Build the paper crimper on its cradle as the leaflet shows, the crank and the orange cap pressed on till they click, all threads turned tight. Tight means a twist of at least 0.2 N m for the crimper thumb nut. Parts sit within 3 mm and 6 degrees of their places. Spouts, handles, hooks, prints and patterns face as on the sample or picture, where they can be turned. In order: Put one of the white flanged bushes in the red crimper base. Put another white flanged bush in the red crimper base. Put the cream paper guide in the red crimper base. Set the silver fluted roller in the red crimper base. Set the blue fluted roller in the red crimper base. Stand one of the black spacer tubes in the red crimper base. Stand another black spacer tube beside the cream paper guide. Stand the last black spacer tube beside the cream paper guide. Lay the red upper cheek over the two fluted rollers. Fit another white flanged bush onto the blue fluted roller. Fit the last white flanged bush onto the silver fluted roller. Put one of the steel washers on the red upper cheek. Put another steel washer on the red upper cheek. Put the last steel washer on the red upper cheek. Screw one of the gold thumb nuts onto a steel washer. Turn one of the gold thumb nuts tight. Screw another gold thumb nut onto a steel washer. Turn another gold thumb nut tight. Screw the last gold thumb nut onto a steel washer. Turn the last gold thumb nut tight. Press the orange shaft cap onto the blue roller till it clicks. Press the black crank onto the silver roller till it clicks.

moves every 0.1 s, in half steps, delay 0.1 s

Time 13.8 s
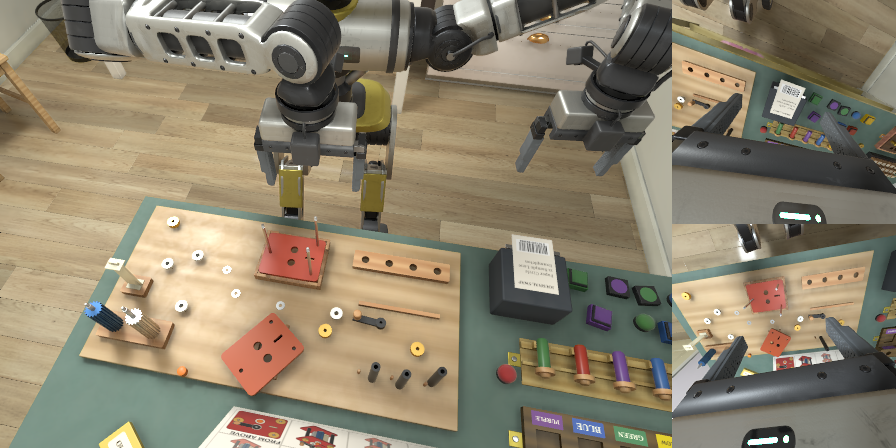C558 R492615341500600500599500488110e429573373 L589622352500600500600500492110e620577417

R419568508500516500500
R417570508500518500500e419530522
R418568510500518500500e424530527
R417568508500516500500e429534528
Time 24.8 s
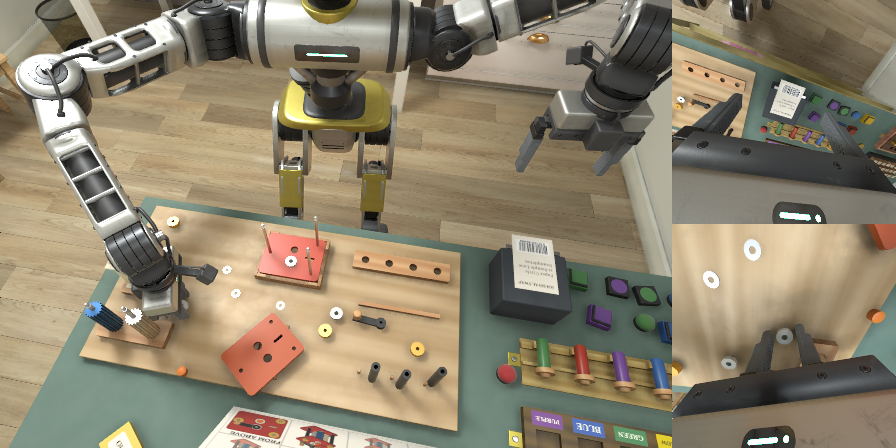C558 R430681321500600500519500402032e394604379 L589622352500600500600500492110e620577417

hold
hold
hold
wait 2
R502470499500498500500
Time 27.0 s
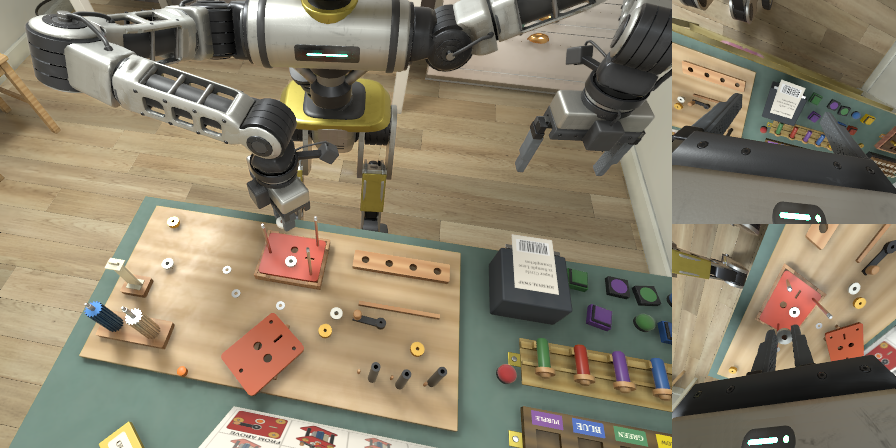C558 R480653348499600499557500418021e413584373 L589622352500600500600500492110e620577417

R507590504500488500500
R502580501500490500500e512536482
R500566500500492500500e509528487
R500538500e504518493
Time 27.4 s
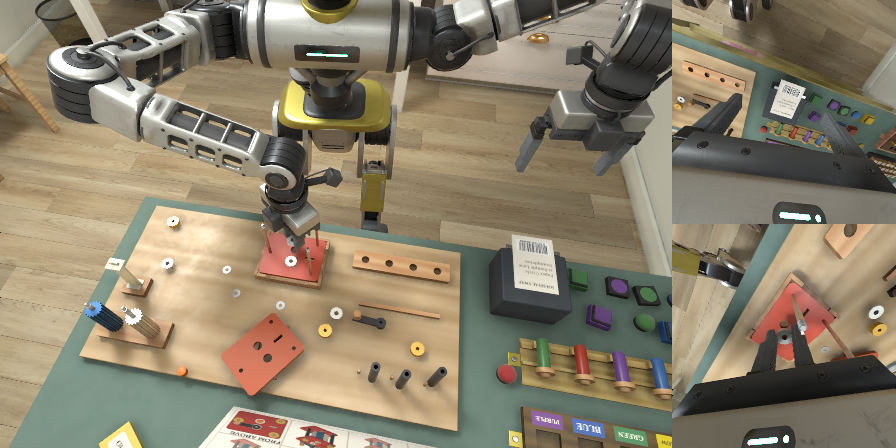C558 R482670349499600499564500423021e416593368 L589622352500600500600500492110e620577417

R500514500e501508498
Re500500500
hold
hold
R500504500
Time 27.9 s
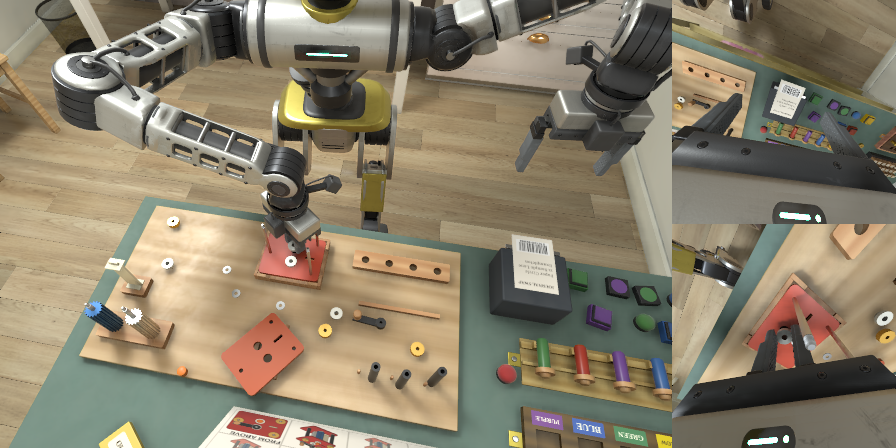C558 R482674349499600499565500424021e416595367 L589622352500600500600500492110e620577417

R500508500
R500508500
R500506500
R500506500
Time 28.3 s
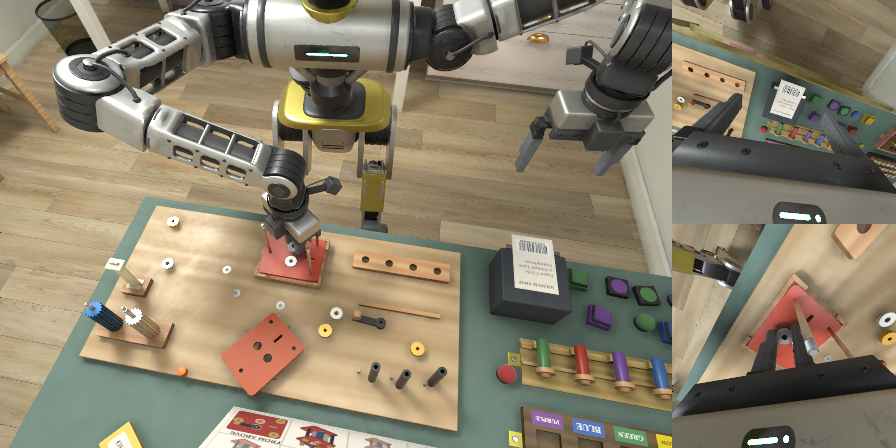C558 R482675349499600499565500424021e416596367 L589622352500600500600500492110e620577417

R500508500
hold
hold
R500502500
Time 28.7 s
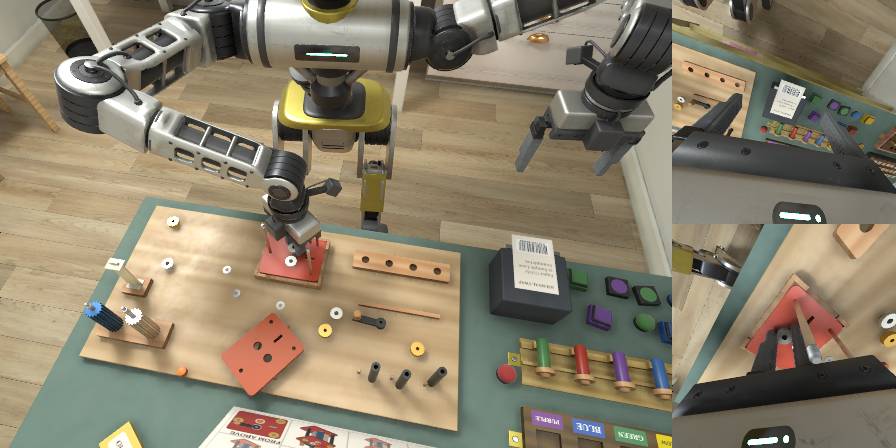C558 R482676349499600499565500424021e417596366 L589622352500600500600500492110e620577417

hold
R500504500
R500510500
R500516500
R500520500
R500522500
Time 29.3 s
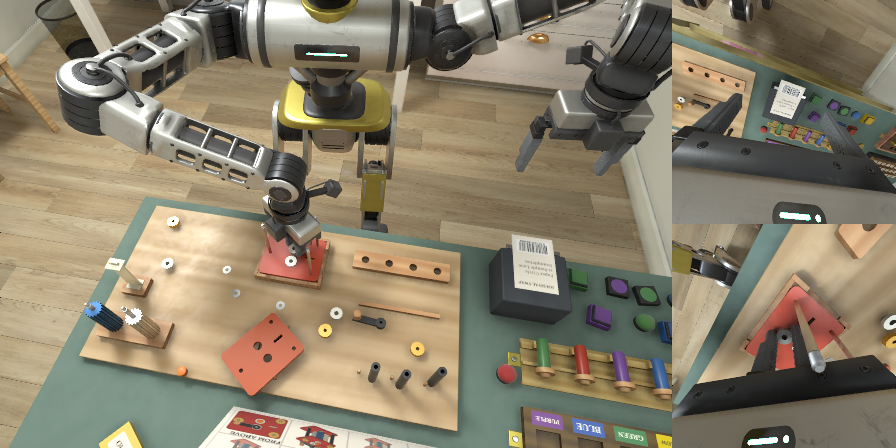C558 R482677349499600499565500424021e417597366 L589622353500600500600500492110e620577417

R500522500
hold
hold
R500510500
R500502500501500498510
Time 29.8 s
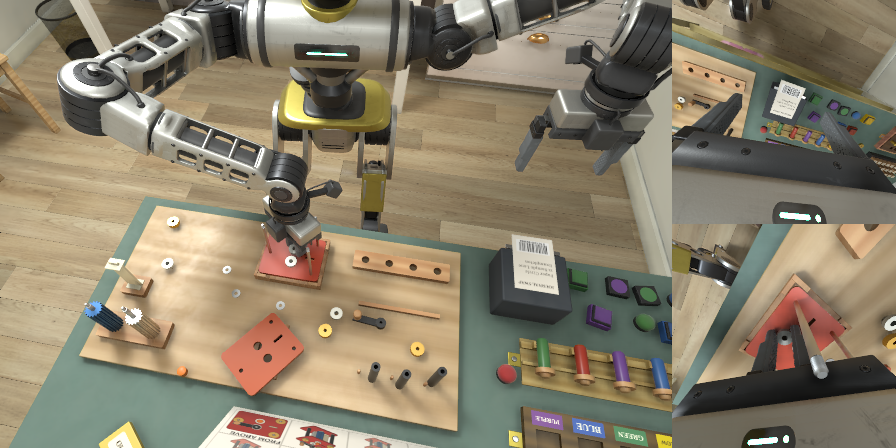C558 R482678349499600499565500424020e417597366 L589622353500600500600500492110e620577417

R500500500501500498507
R498494501500500500500
R500468500500506500500
R500438500500512500507
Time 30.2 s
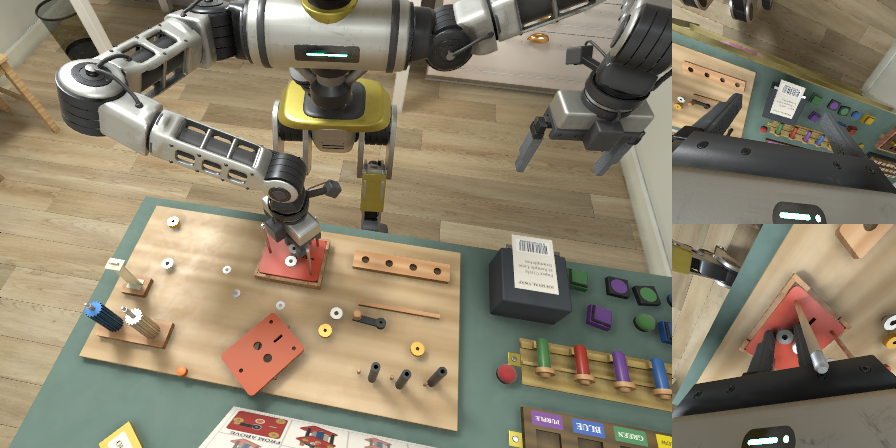C558 R482675349500600499564500423027e416596367 L589622352500600500600500492110e620577417

R498412501500518500500e491450519
R494398500500522500500e488444526
R478396494500528500500e476448534
R456404489500532500500
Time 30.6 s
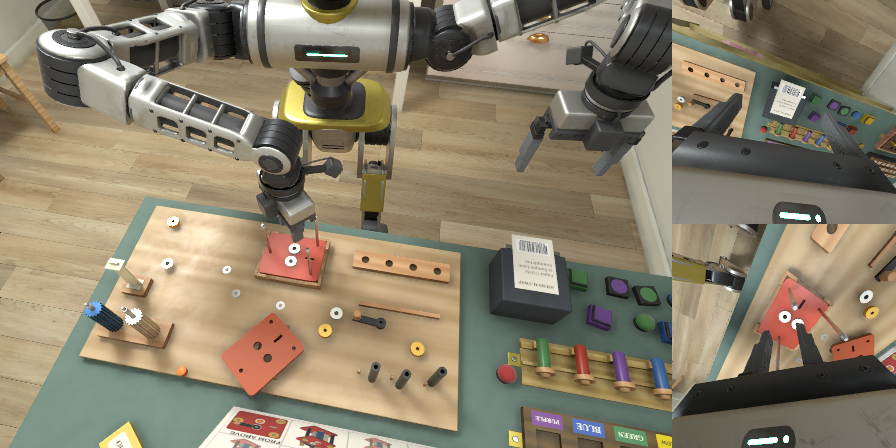C558 R480655349500600499550499414034e413585372 L589622352500600500600500492110e620577417

R427430483502532499500
R405458478502530499500
R394480475500528500500
R392494476500526500500e437512549
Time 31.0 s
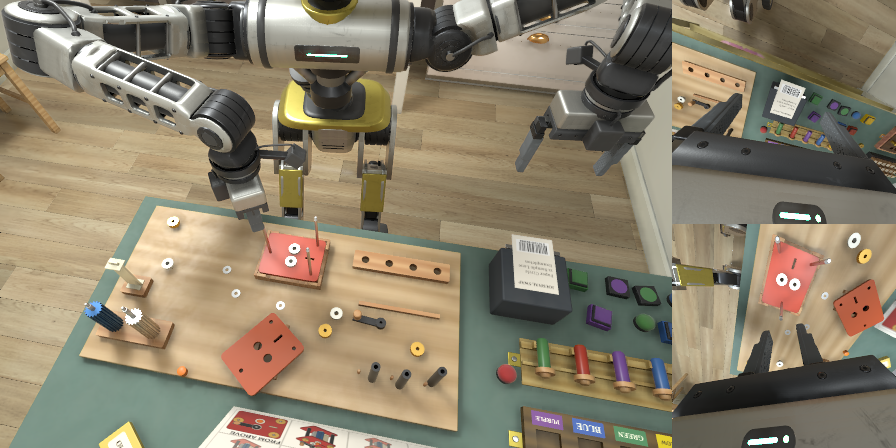C558 R461644345500600499530499405034e399584382 L589622352500600500600500492110e620577417

R391500474501526502500e444514546
R391502474501524502500e450518545
R392502476500524500500e456520543
R390500476500524500500
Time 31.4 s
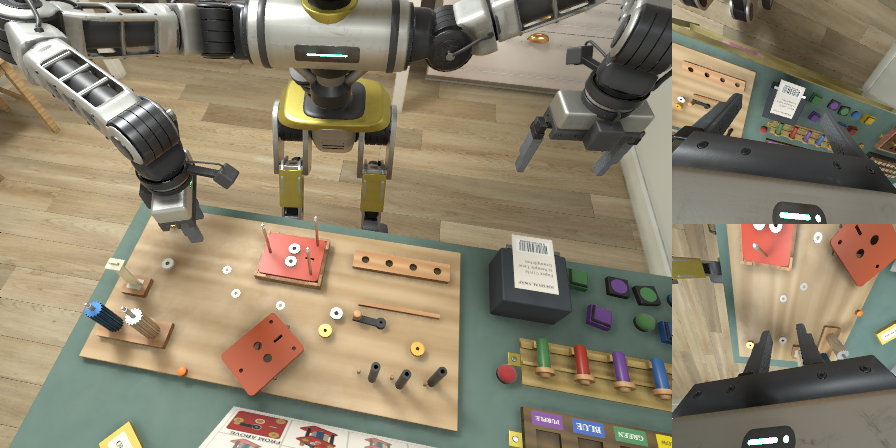C558 R441644340500600500514500401034e391586389 L589622352500600500600500492110e620577417

R391500474501524502500
R391502474501524502500
R392502476500526500500
R399506478500526500500
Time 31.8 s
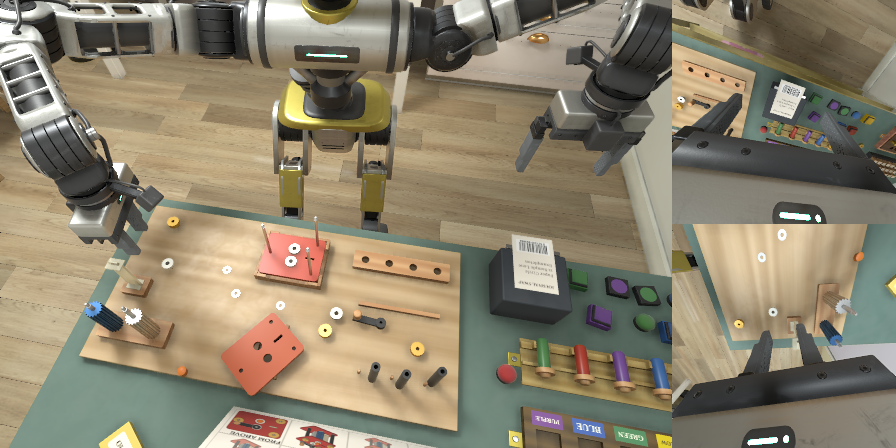C558 R417644335500600500496500400034e383591397 L589622352500600500600500492110e620577417

R429526484501520502500e491510511
R464544491499516502500
R488532495
R498512499
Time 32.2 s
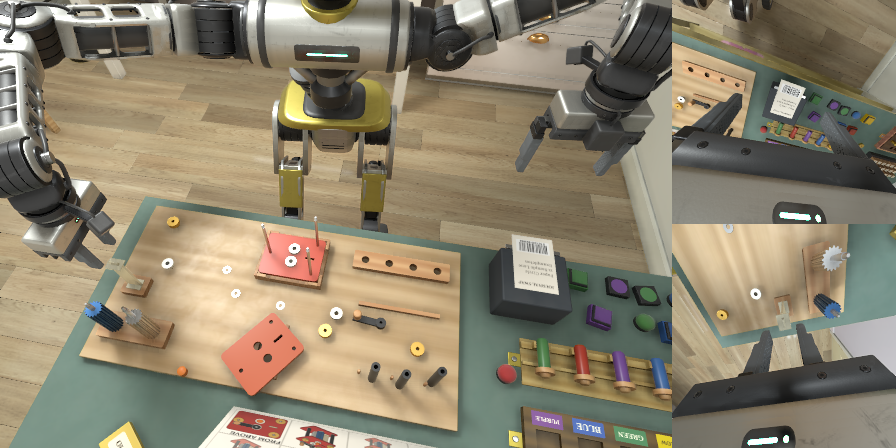C558 R404650332500600500481500402034e381594400 L589622352500600500600500492110e620577417

R502500499500500500500
hold
R502504499500500500479
R502518501
R501532502
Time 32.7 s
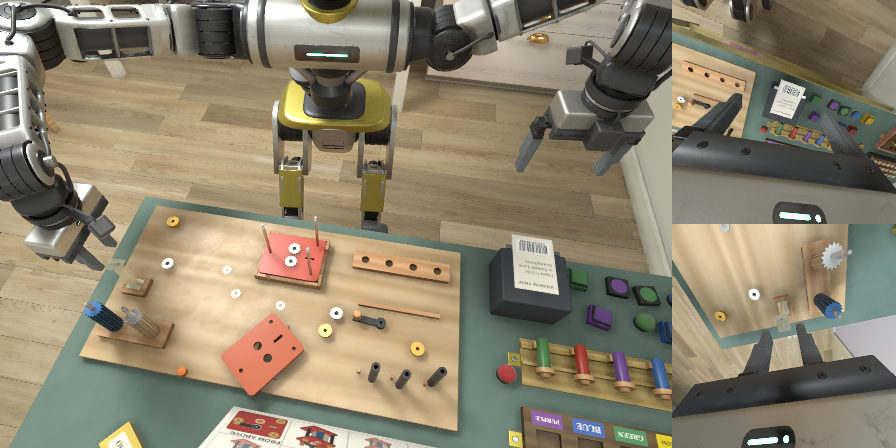C558 R404651332500600500481500402014e380595400 L589622352500600500600500492110e620577417

R501534502
R500530500
R500518500
hold
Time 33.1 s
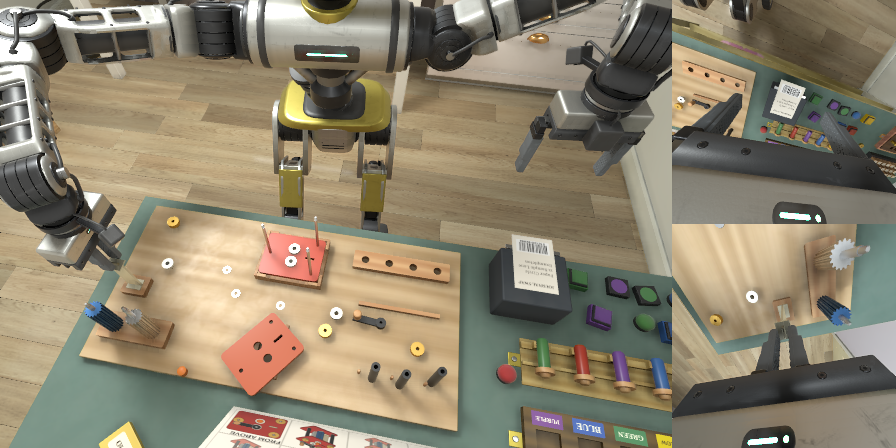C558 R405657332500600500481500402013e380597399 L589622352500600500600500492110e620577417

hold
R500500500500500500487
hold
hold
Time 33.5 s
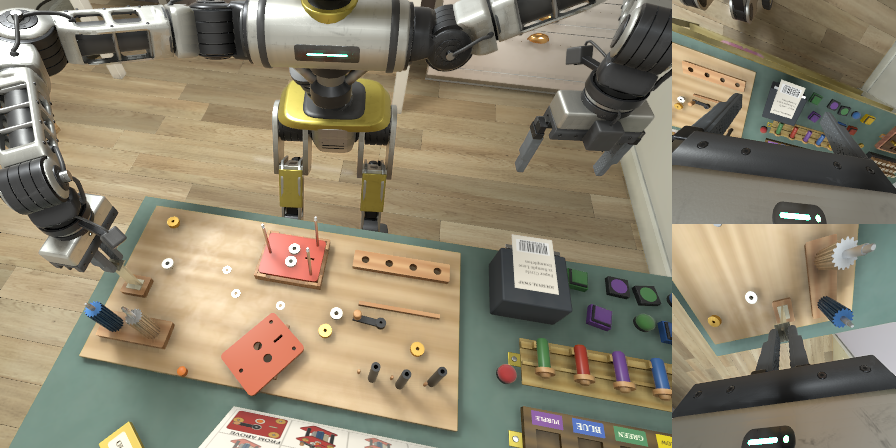C558 R405658332500600500481500402008e380597399 L589622352500600500600500492110e620577417

hold
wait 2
R502476499
R506450500
R524430504
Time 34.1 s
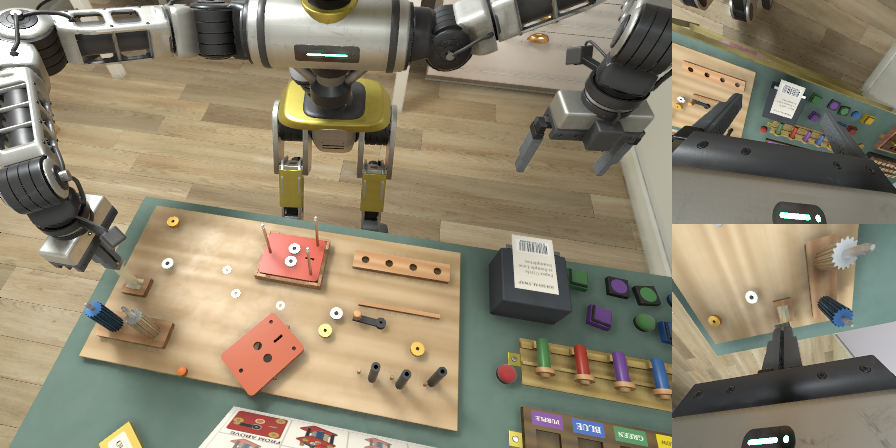C558 R405657332500600500481500402003e380597400 L589622352500600500600500492110e620577417

R543424507e515464494
R569434508
R588450511
R597462513
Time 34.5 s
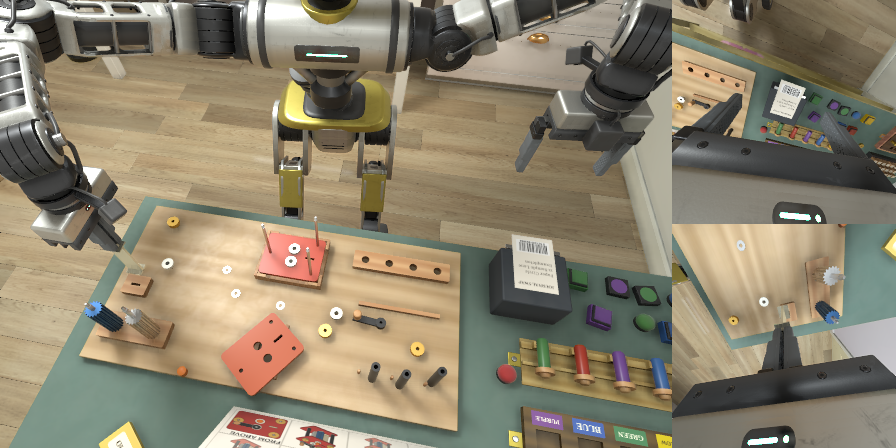C558 R413642333500600499481499402003e383590398 L589622352500600500600500492110e620577417

R597466515
R597466515e538464471
R597466515
R599464512
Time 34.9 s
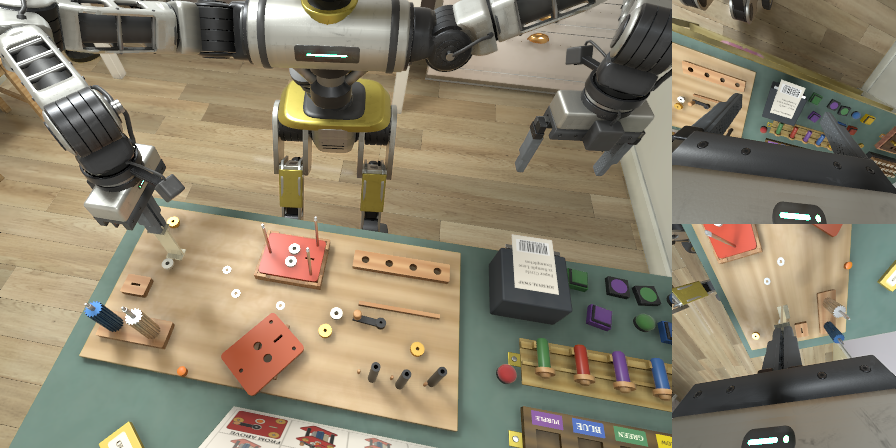C558 R434634336499600500481500402003e390584392 L589622352500600500600500492110e620577417

R599466512
R599468512
R599472514e560466471
R601482514e565468472
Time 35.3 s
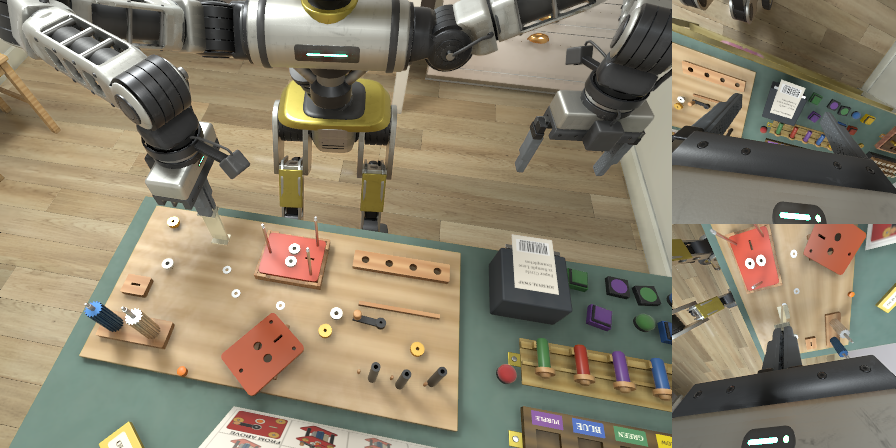C558 R455627339499600500481500402003e401577385 L589622352500600500600500492110e620577417

R601496514e567476471
R592518512
R582538513
R565556509
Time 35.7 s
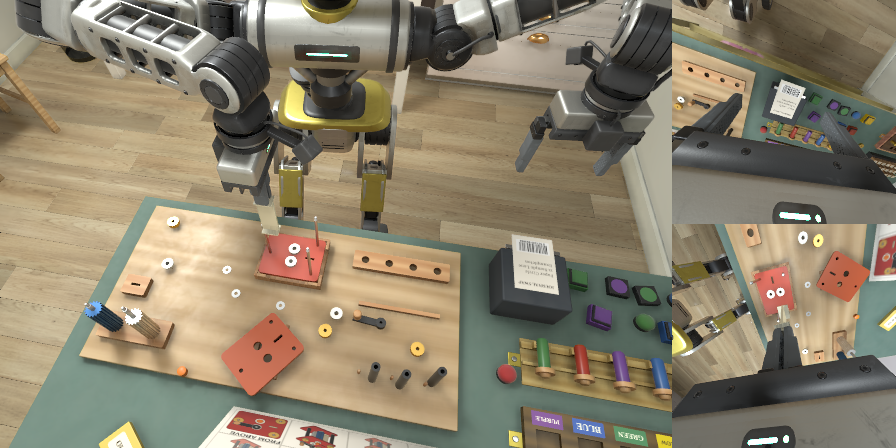C558 R476626342499600500481500402003e415572379 L589622352500600500600500492110e620577417

R547570506
R530578504
R519580503498500501500
R509572502e510522485
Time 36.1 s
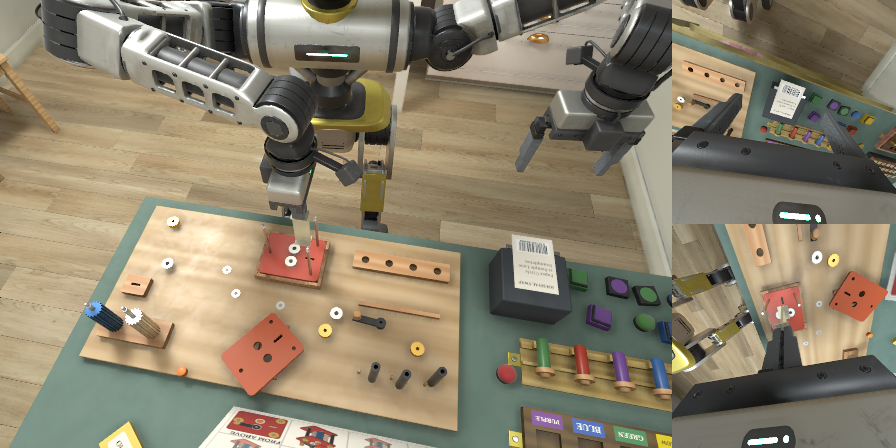C558 R488642343499600500481500402003e423578371 L589622352500600500600500492110e620577417

R504560499e507518488
R500534500
R500512500
hold
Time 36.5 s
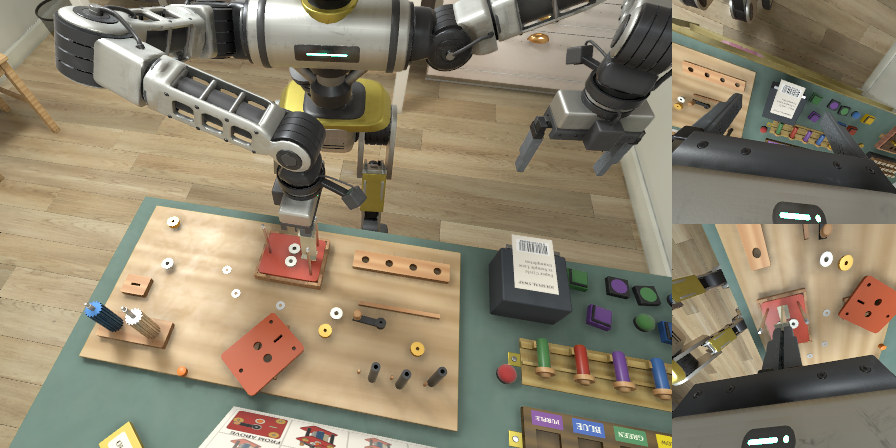C558 R489652344499600499481499402003e424580370 L589622352500600500600500492110e620577417

hold
R500502500
R500506500500502500500
R500510500
R500510500
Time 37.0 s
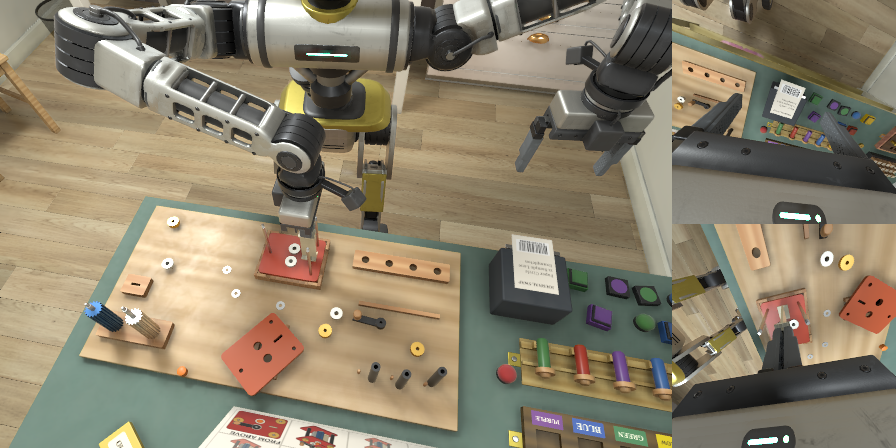C558 R489653344499600499480499402003e424581369 L589622352500600500600500492110e620577417

R500512500
R500512500
R500508500
R500504500
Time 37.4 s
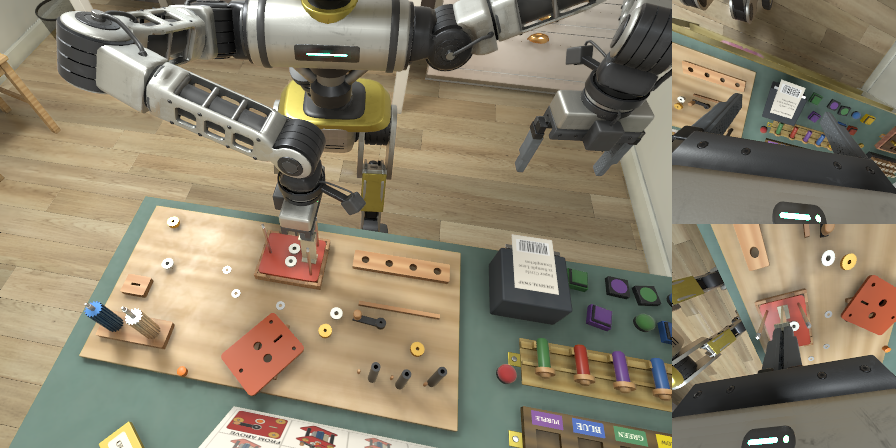C558 R489656343499600499480499402003e425582369 L589622352500600500600500492110e620577417

hold
hold
R500502500500500500510
hold
hold
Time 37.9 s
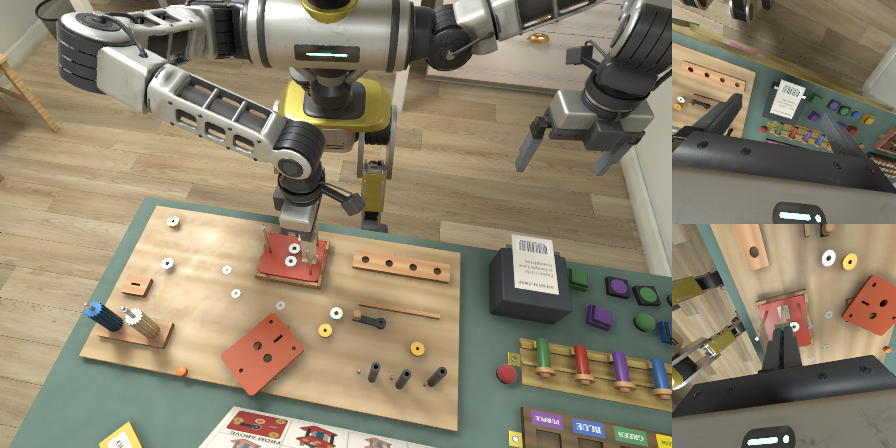C558 R489656343499600499480499402008e425582369 L589622352500600500600500492110e620577417

hold
R496484499
R491456496
R469446484
